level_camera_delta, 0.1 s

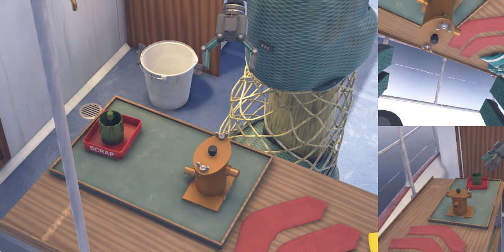R 120 1103 1308, -9 64 -77, 98 -8 -18, 112. Camera 2259, 1 71 70, 100 -1 0

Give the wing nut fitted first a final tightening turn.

R501499511491500501500
